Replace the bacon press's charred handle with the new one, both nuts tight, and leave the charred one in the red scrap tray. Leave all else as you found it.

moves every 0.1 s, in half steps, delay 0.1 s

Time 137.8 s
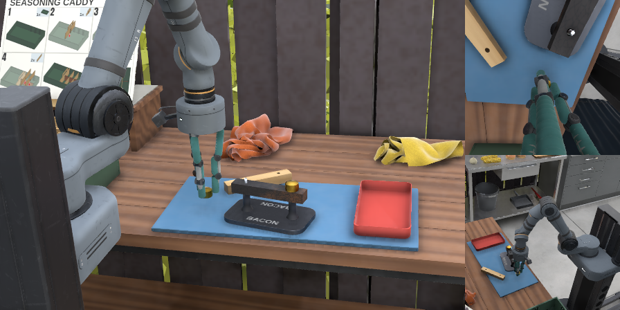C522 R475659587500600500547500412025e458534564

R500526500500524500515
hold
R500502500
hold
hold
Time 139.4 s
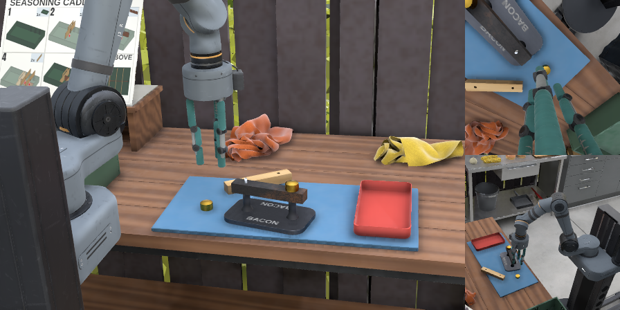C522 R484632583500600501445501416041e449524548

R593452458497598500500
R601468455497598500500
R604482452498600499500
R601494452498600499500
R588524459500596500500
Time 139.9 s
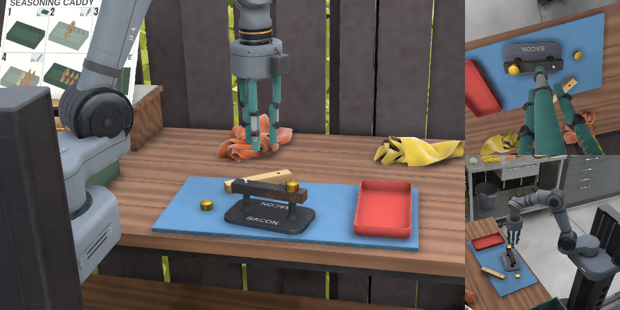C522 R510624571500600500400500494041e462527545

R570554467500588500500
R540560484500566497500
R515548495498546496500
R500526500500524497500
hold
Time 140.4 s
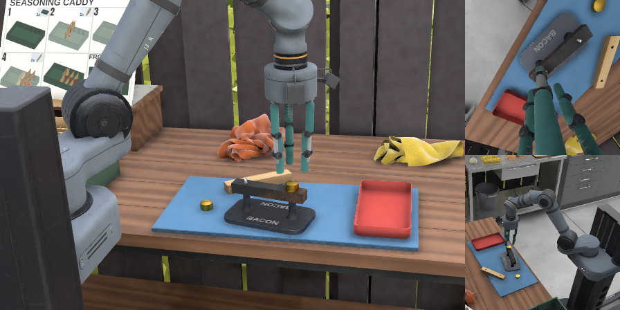C522 R520636567499600500412499548041e473534546

hold
hold
R499512502498524499500
R500526500500550500500
R502532501500562500500
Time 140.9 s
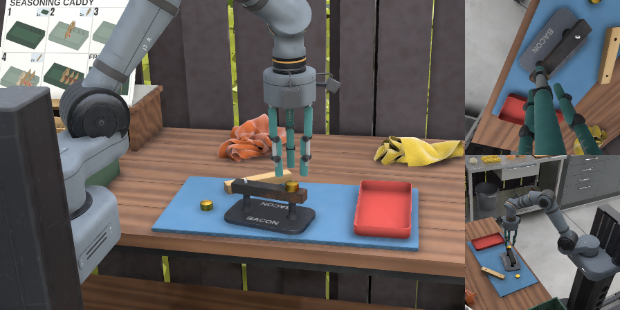C522 R520639566500600500422500563041e473535547

R502532501500564500500
R500526500500556500500
R500518500498542499480
R500510500498524499500
R500504500
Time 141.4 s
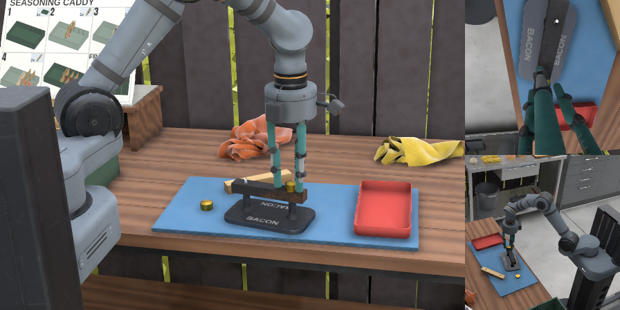C522 R520645567500600500457500590036e474538549

hold
hold
hold
hold
R500500500500500500493
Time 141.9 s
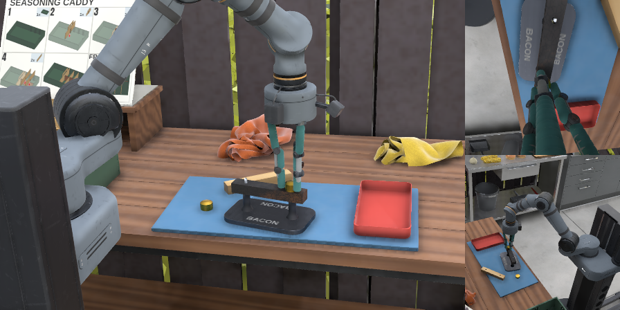C522 R520645566500600500458500591025e474538549

R500500500500500500504
hold
hold
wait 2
R500500500500450500500
R500500500502402501500
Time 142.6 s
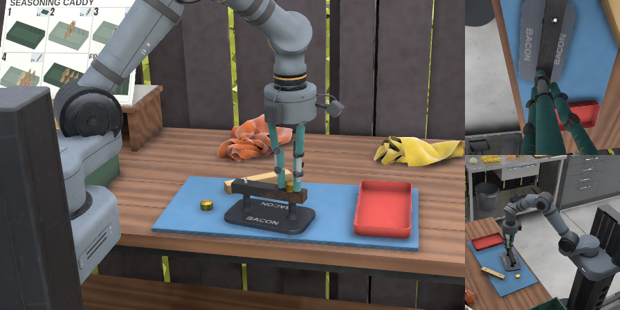C522 R520645566500600500454500589025e475538549

R500500500502386501500
R500500500502386501500
R500500500502384501500e511490491
R500500500500384500500
R500500500500386500500
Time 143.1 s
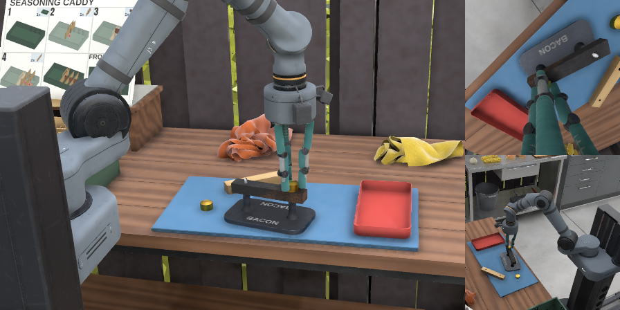C522 R520645567500600500400500500025e476535547

R500500500500384503500
R500500500499384502500
R500500500500386500500
R500500500500386500500
R500500500499384502500
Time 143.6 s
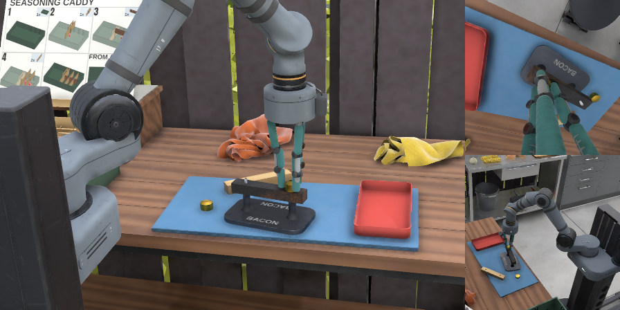C522 R520645566500600500453500412025e478534545

R500500500499384502500
R500500500499386502500
R500500500500384500500
R500500500500384500500
R500500500499384502500
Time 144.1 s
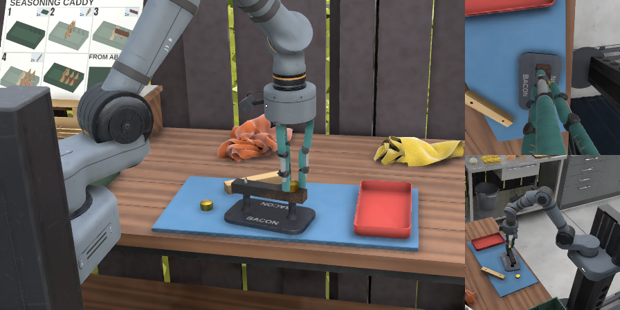C522 R520645566500600500557500418025e480533543

R500500500499384502500
R500500500499386502500
R500500500502386501500
R500500500502384501500
R500500500500384500500
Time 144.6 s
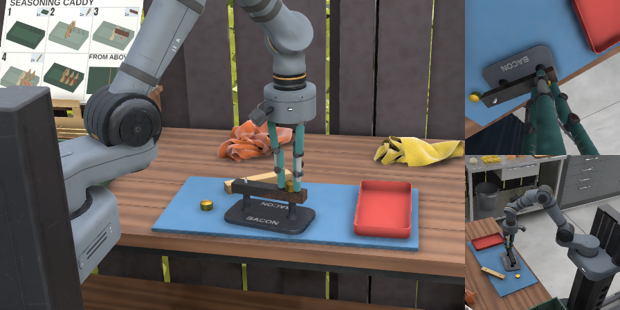C522 R520645566500600500599500513025e482533541

R500500500500384500500
R500500500500384500500
R500500500500386500500
R500500500500402500510
R500500500500482500508
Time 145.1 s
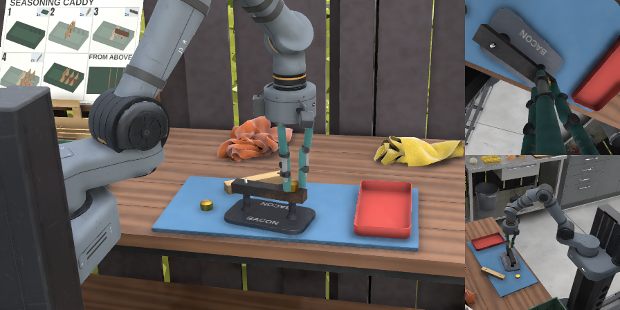C522 R520645566500600500535500594026e484533538

R500500500500568500500
R499500502500608500500
R500500500500616500500
R500500500500616500500
R500500500500616500500
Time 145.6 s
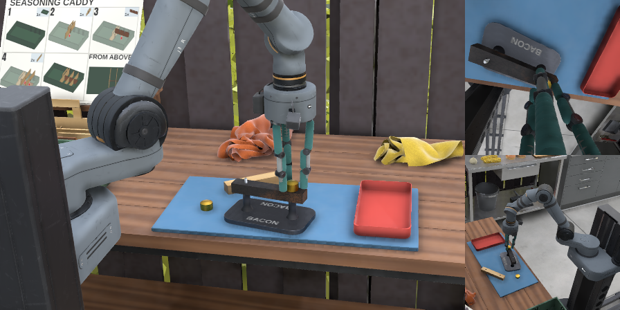C522 R520645566500600500587500549034e483533540

R500500500500614500500
R500500500500616500500
R500500500498614499500
R500500500498616499500
R499500502500614500500
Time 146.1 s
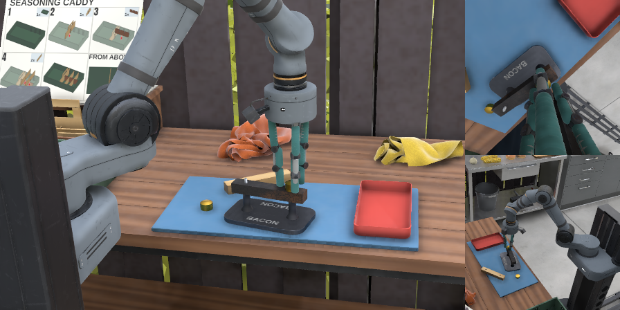C522 R520645566500600500584500445034e481533543

R500500500500614500500
R502500501500616500500
R500500500498614499500
R500500500498614499500
R500500500498614499500
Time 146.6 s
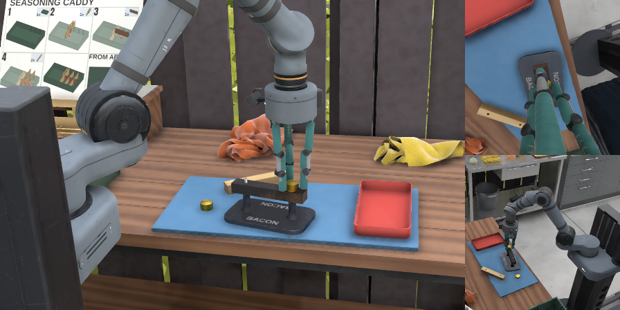C522 R520645567500600500490500400034e479534545

R500500500500614500500
R500500500500616500500
R500500500498616499500
R500500500498616499500
R500500500498614499500
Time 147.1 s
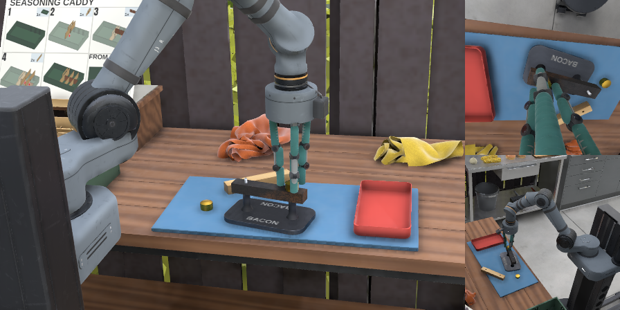C522 R520645566499600500407499463034e477536547

R500500500498614499500
R500500500498616499500
R499500502498614499500
R499500502498614499500
R500500500498598499489e496500502
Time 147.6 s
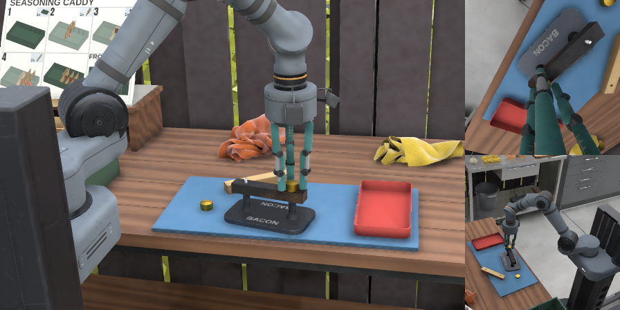C522 R520645567500600500424500565034e475537548

R500500500500518500500
R501500498500432500500
R500500500500392500500
R500500500500384500500
R500500500502384501495
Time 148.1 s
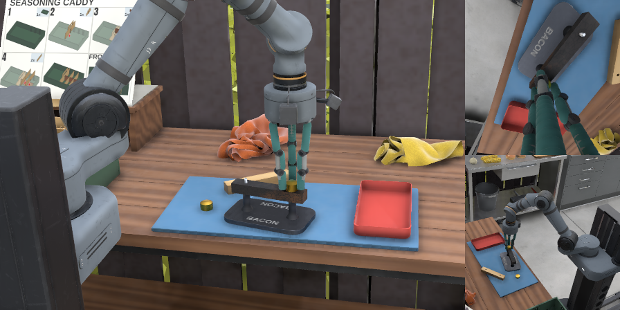C522 R520645566500600500409500542026e476536547

R500500500502384501500
R500500500500386500500
R500500500500384500500
R500500500500386500500
R500500500499386502500
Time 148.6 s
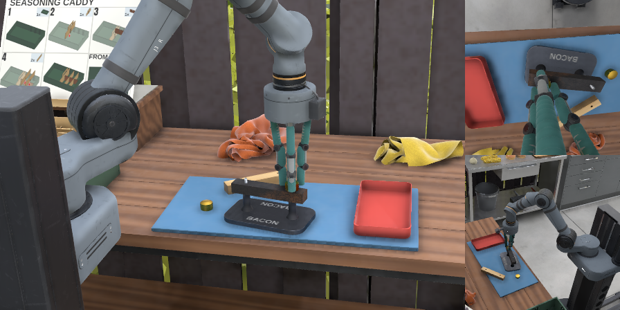C522 R520645566500600500421500439025e478534546

R500500500499384502500
R500500500502384501500
R500500500502384501500
R500500500500386500500
R500500500500384500500
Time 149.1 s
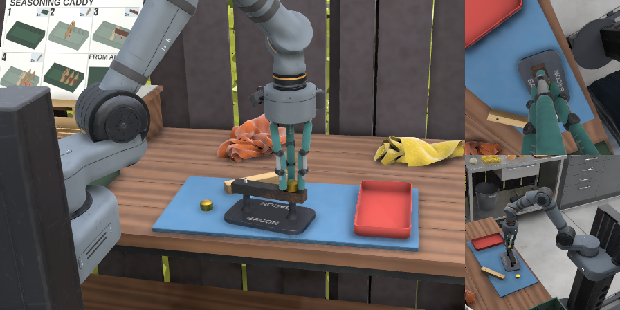C522 R520645566500600500518500402025e480533544

R500500500499384502500
R500500500499386502500
R500500500499384502500
R500500500499384502500
R500500500500384503500
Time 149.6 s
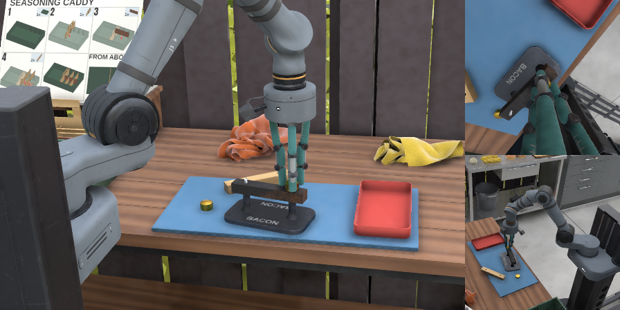C522 R520645566500600500596500470025e482533542

R500500500500384503500
R500500500500386500500
R500500500500386500500
R500500500500384500500
R500500500500386500500
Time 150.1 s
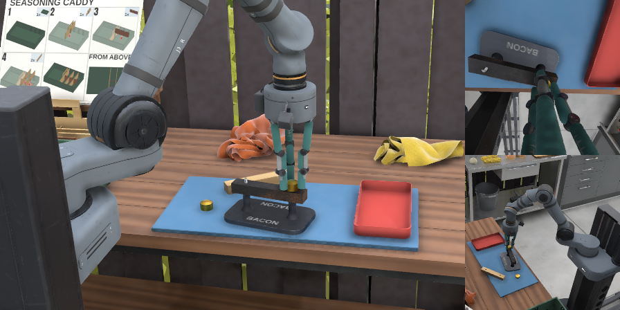C522 R520645566500600500570500571025e483533539

R500500500499394502500
R500500500499434502500
R500500500500476500500
R500500500500496500500
hold
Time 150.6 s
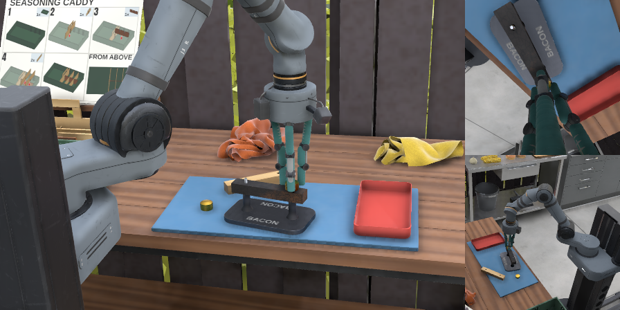C522 R520645567500600500515500599025e484533538

hold
R500500500500548500510
R500500500500598500508
R500500500500614500500
R500500500500616500500
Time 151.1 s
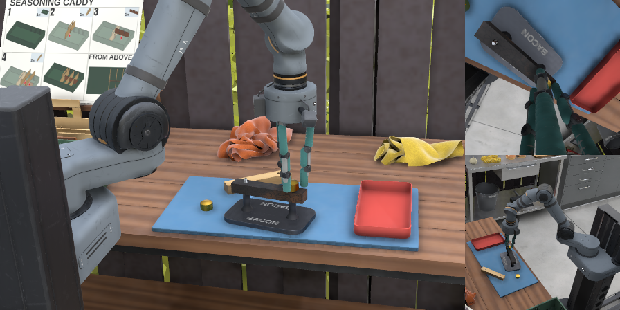C522 R520644567500600500567500574034e483533539

R500500500500614500500
R500500500498614499500
R499500502498614499500
R499500502500616500500
R500500500500616500500
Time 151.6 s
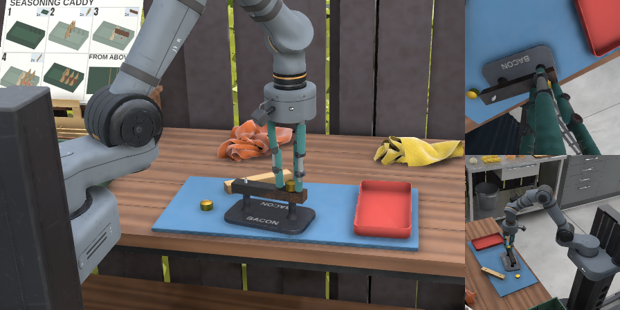C522 R520644567500600500597500475034e482533542

R501500498500614500500
R500500500498614499500
R500500500498614499500
R500500500498616499500
R500500500500616500500
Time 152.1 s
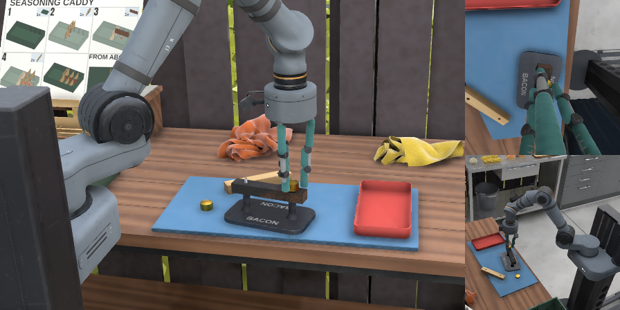C522 R520644567500600500523500403034e480534544

R500500500500616500500
R500500500498614499500
R500500500498616499500
R499500502498614499500
R500500500498614499500
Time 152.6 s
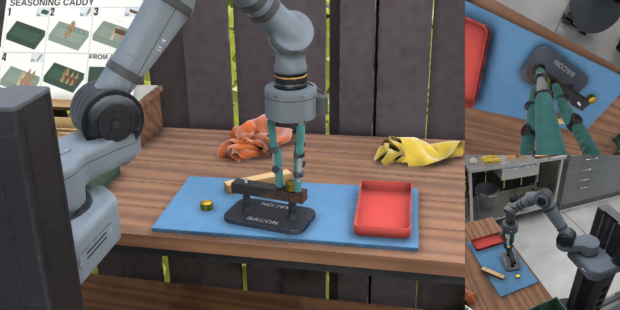C522 R520645567499600500424499435034e478535546

R500500500498616499500
R500500500500614497500
R500500500500614497500
R500500500500616500500
R500500500500616500500
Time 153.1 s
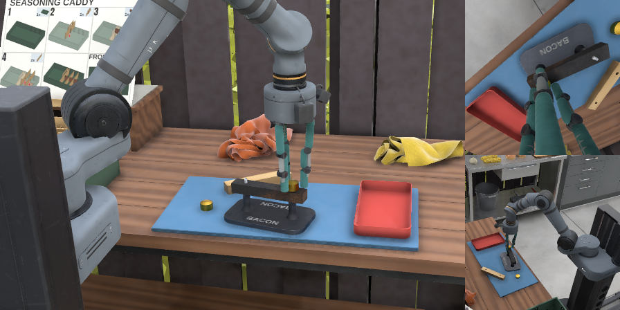C522 R520645567500600500407500537034e476536548

R500500500498614499500
R499500502498598499489
R499500502500518500500
R500500500500432500500
R500500500500392500500
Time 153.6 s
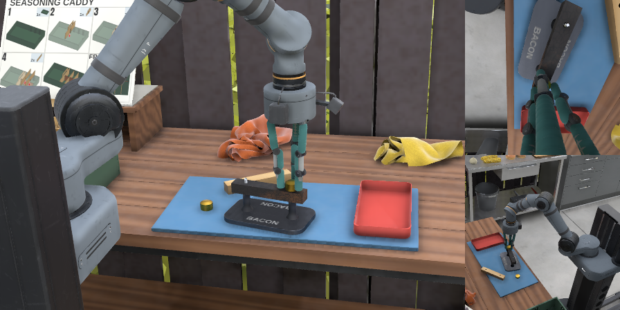C522 R520645566500600500428500569026e475537548

R499500502500384500500
R499500502500384500500e513490490
R499500502500384500495
R499500502500384503500
R499500502500384503500
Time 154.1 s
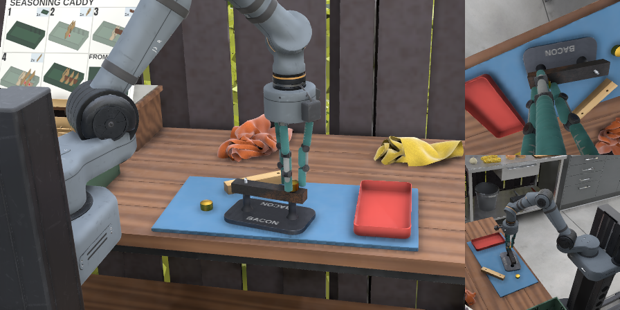C522 R520645566500600500405500467026e477535546

R499500502502384501500
R499500502502386501500
R499500502502384501500
R499500502502384501500
R499500502500384503500
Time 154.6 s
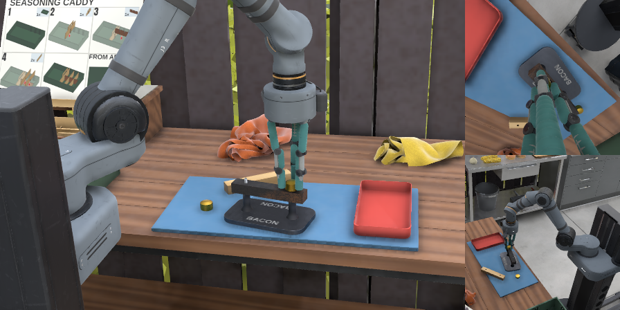C522 R520644566501600500486500401025e479534544

R499500502500386503500
R499500502500386503500
R499500502502386501500
R500500500502386501500
R500500500499384502500
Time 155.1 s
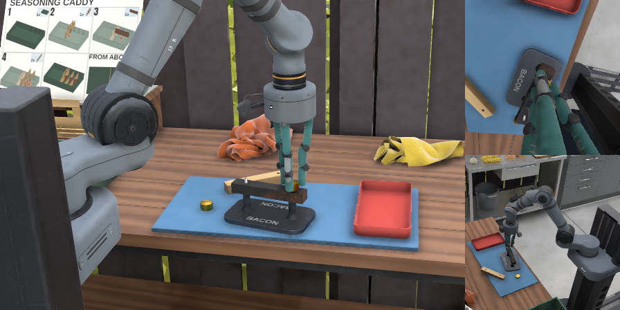C522 R520644567500600500581500441026e481533542

R500500500499384502500
R500500500499386502500
R500500500499384502500
R500500500499384502500
R500500500500384500500
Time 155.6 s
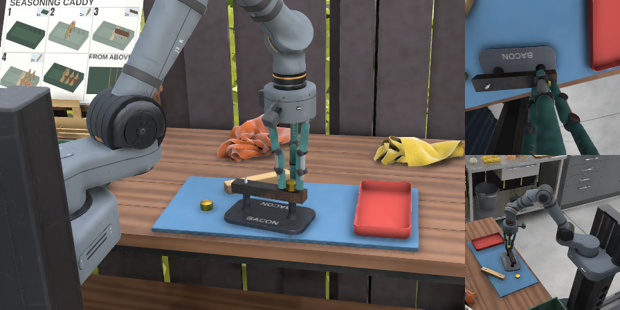C522 R520644567500600500589500545026e483533539

R500500500500386500500
R500500500500384500500
R500500500500400500510
R500500500500482500508
R500500500500570500500
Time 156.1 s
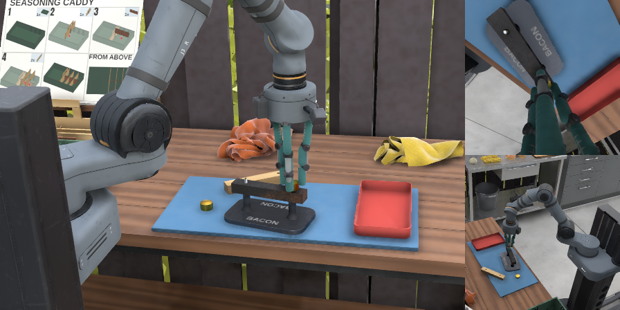C522 R520644566500600500531500595033e484533538

R499500502500608500500
R500500500500616500500
R500500500498618499500
R500500500498616499500
R500500500500616500500
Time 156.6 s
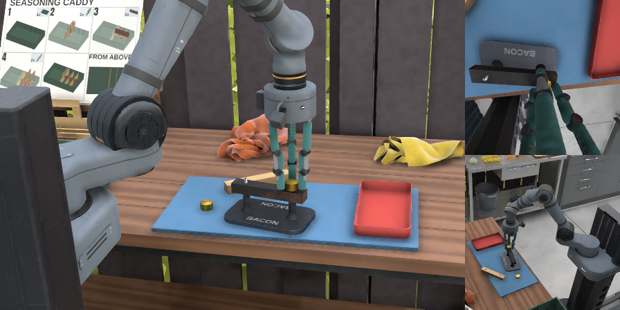C522 R520644567500600500598500519034e482533540

R500500500500614500500
R500500500500616500500
R500500500500616500500
R500500500500614500500
R500500500498614499500
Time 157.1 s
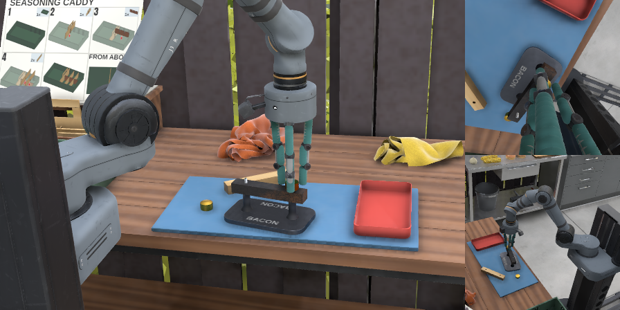C522 R520644567500600500562501422034e481533542

R500498500498616499500
R499498502498614499500
R500500500500614500500
R500500500500616500500
R500500500498616499500
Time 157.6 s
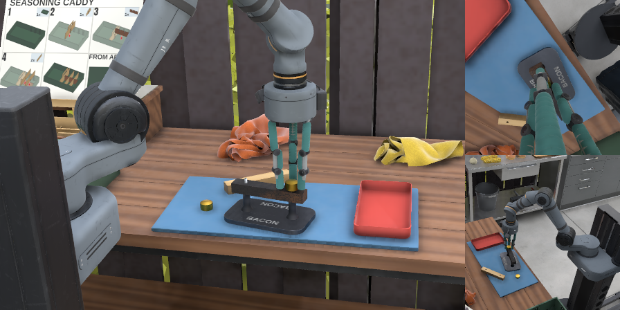C522 R520644567499600500459500409034e479534545

R500500500498614499500
R500500500498614499500
R500500500498614499500
R500500500498614499500
R500500500498616499500
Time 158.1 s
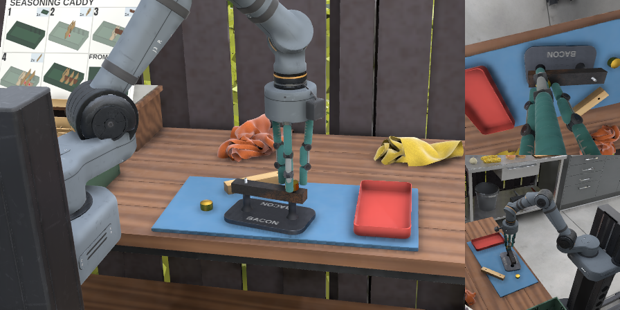C522 R520644567500600500400500494034e476536547

R500500500498616499500
R500500500500616497500
R500500500500616497500
R500500500500608500489
R502500501500566500500
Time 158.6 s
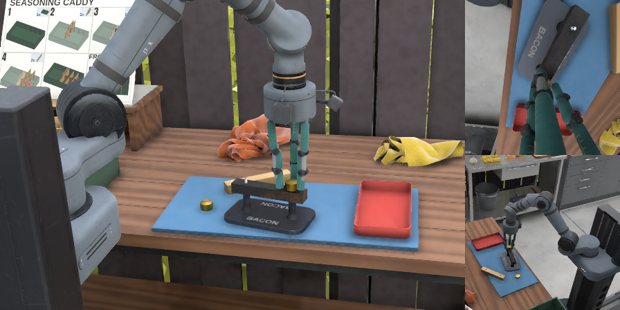C522 R520644567500600500447500585034e474537548

hold
R500500500
hold
hold
R499500502500500500496
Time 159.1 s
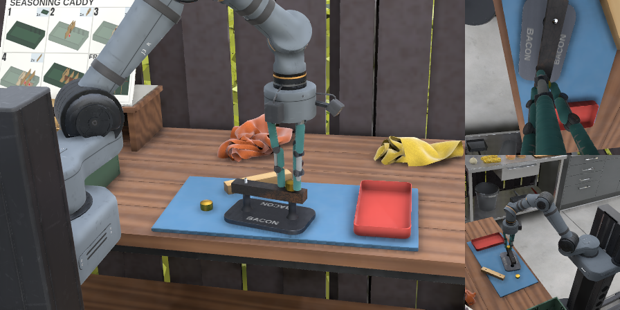C522 R520644566500600500456500590026e474537548

hold
hold
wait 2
R499500502500452500500
R499500502500402500500
R499500502500384500500
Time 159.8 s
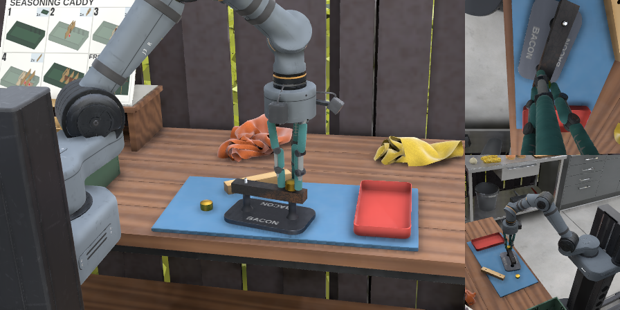C522 R520644566500600500427500568026e475537548

R499500502500386500500
R499500502500386500500
R499500502502384501500
R499500502500384503500
R499500502499386502500
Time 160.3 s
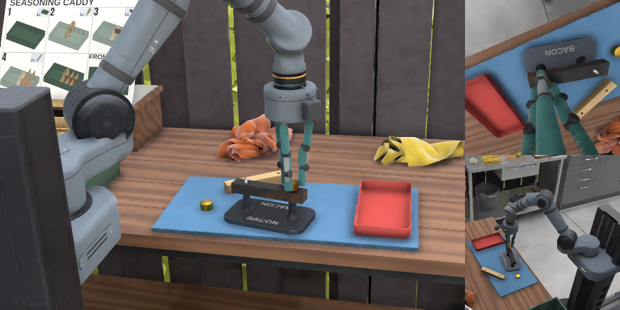C522 R520644566500600500406500467026e476535547

R499500502502386501500
R499500502502384501500e513490488
R499500502502384501500
R499500502500384503500
R499500502500386503500
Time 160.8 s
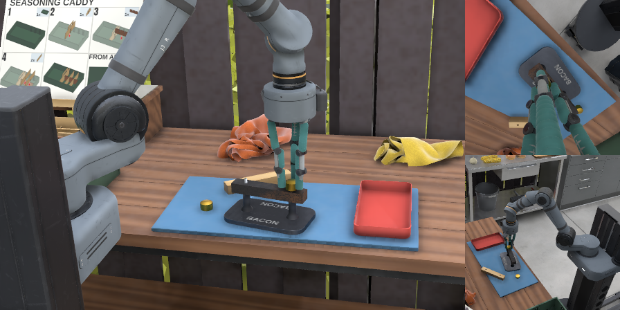C522 R520644567500600500485500401026e479533545

R499500502502384501500
R499500502502384501500
R500500500500384503500
R500500500499386502500
R500500500499384502500
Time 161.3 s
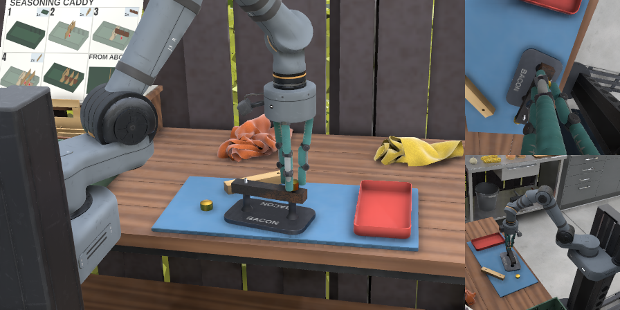C522 R520644567500600500581500441026e481533542

R500500500499384502500
R500500500499384502500
R500500500500386500500
R500500500500386500500
R500500500499384502500
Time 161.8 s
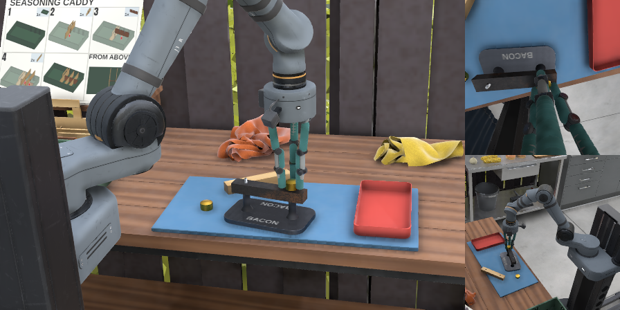C522 R520644567500600500589500545026e483532540

R500500500499384502500
R500500500500386500500
R500500500500400500510
R500500500500478500508
R500500500500566500500
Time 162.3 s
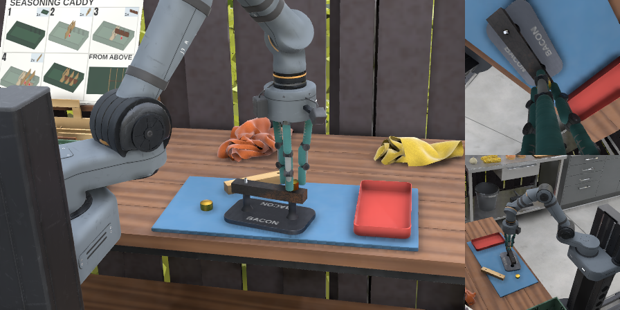C522 R520644566500600500531500595033e484533538

R499500502500606500500
R500500500500612500500
R501500498498614499500
R500500500498612499500
R499500502500612500500
